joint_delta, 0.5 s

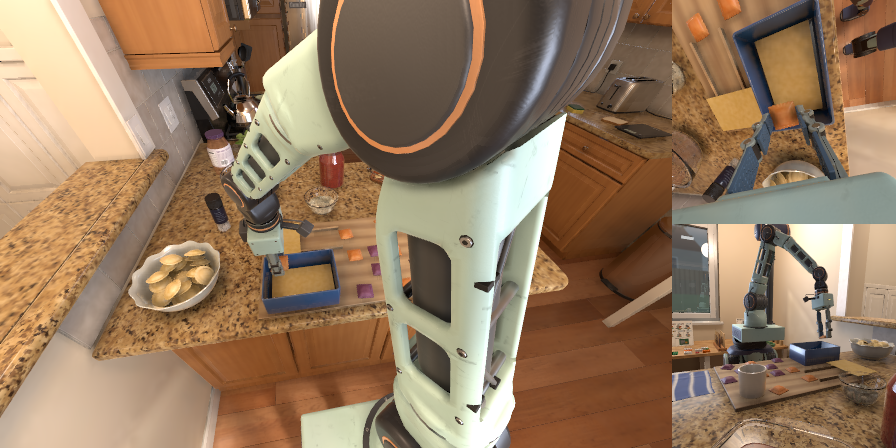R joints -28 11 4 121 -13 37 132, 422 201 1049, 23 0 -97, -97 1 -23, 42. Torso joints 411. Base. Camera 2 122 1553, 72 -12 -68, -16 -99 0

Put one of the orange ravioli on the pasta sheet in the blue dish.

R487520498502481477523498 B500500500
